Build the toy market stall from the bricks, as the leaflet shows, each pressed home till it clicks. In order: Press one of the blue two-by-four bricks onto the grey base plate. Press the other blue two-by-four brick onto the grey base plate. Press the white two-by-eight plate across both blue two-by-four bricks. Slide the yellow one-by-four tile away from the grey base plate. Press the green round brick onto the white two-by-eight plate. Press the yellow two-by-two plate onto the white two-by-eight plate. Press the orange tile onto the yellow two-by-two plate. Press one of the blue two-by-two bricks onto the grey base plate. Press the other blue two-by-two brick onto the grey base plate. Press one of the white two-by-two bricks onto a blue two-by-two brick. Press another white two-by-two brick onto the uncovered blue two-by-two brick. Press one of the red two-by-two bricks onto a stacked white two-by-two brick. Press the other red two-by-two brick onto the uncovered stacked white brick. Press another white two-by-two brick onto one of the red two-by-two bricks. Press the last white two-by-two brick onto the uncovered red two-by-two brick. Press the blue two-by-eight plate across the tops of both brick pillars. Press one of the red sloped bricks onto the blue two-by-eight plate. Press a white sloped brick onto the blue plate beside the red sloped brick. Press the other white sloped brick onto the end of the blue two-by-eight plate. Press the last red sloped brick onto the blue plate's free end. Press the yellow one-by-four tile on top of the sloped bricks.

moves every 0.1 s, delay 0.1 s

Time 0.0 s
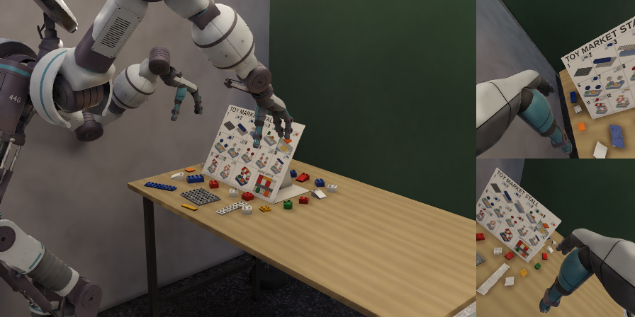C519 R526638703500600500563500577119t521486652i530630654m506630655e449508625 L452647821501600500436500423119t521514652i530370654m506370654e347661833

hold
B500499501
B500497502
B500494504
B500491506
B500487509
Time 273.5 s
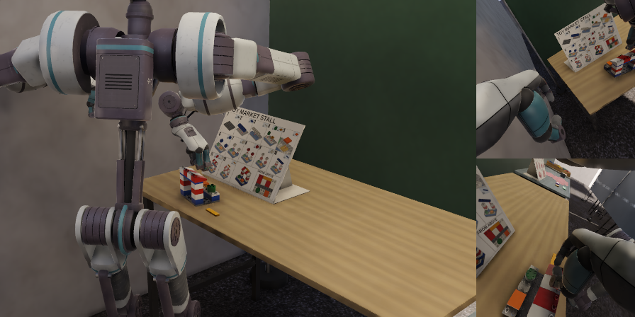C519 R468676736509599509552503414001t525542632i527573635m509555586e550592749 L374647805505599489417498444023t524472633i525412635m508445593e272597715

R508499487499518500500t500496501
R508502486500519500500
R508504486500520500500
R508505487499520500500
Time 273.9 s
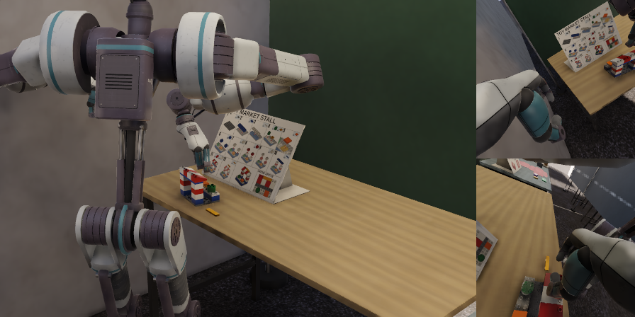C519 R470675732511599506532503405018t524531634i525585635m509554593e558593743 L375647805505599488417498444023t524472633i525412635m508445593e272597715

R508506487499520500500
R508507487500520501500e522502477
R507509488500519501500e522501476
R507509489500519500500
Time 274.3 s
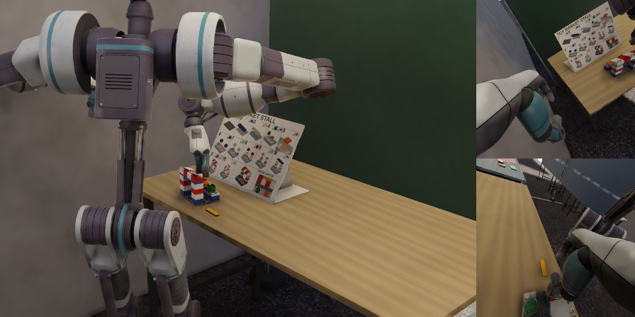C519 R474677726513599502499502400018t524531634i525585636m509555593e568595733 L374648805505599488417498444023t524472633i525412635m508445593e272597715

R506510490500519500500
R506513490500520501500
R505514492500520501500
R505514493500519500500
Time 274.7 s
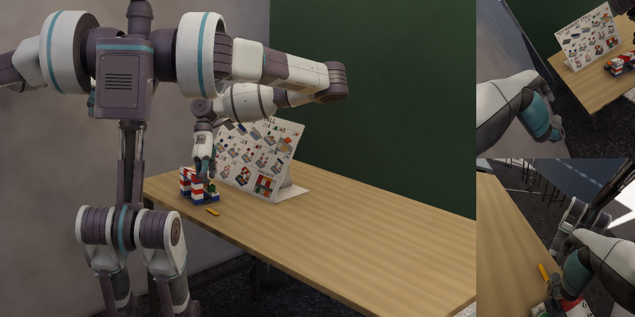C519 R476682721513599499470503404018t524531634i525585636m509555593e576597722 L374648805505599488417498444023t524472633i525412635m508445593e272597715

R504515495500519500500
R503516496500520501500
R502516497500520501500e513502477
R502516498500519500500
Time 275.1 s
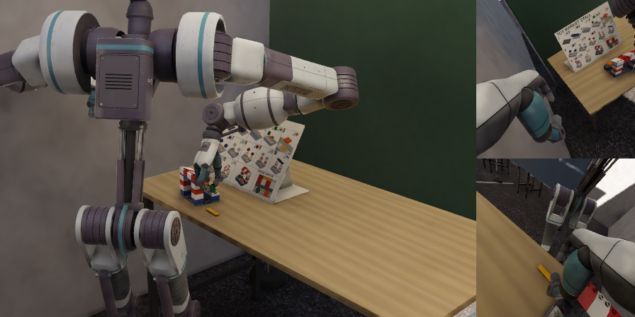C519 R478688719512599495444502417018t524531634i525585636m509555593e583599711 L374648805505599488417498444023t524472633i525412635m508445593e272597715

R502516499501519500500
R501515499501517501500
R501513499500514501500
R500513500500509500500
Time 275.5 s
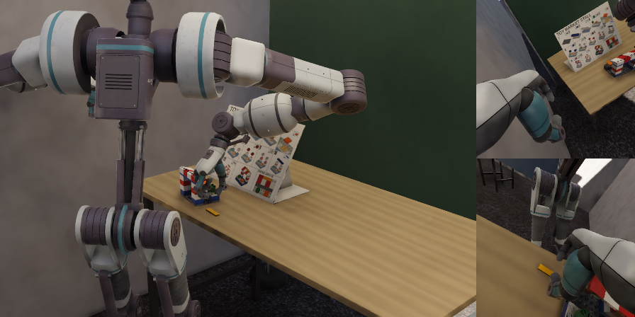C519 R479695718510599492424503435018t524531634i525585636m509555593e587601703 L375648805505599488417498444023t524472633i525412635m508445593e272597715

R500512500501505500500
R500507500
hold
R500500500
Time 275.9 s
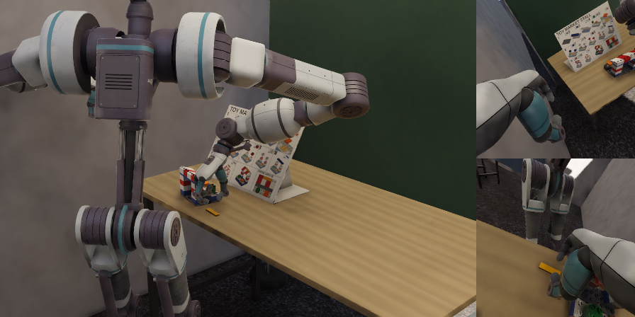C519 R479699718509599491418503443018t524531634i525585636m509555593e588602700 L374648805505599488417498444023t524472633i525412635m508445593e272597715

hold
hold
R500504497500501499500t500504500i500496500
R499508495500503498500t500502499i500498499
R499516493500505497500t501505498i501495498m500500497
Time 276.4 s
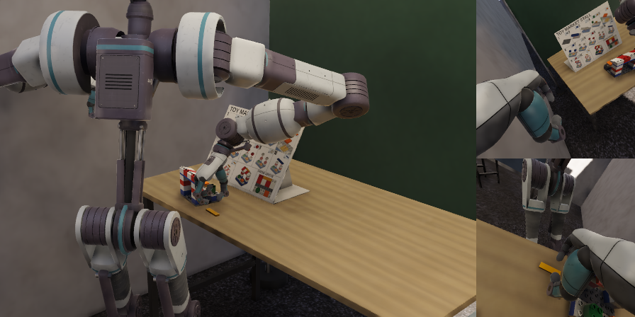C519 R479700718510599492418503443017t524532634i525584636m509555593e588602700 L374648805505599488417498444023t524472633i525412635m508445593e272597715

R500521494500506497500t500501500i500498500m500499500e497507500
R500519495500504498500i500499500m500500501
R500513499t500503499i501495499m500500498
Rt500501500i500500501m500500501
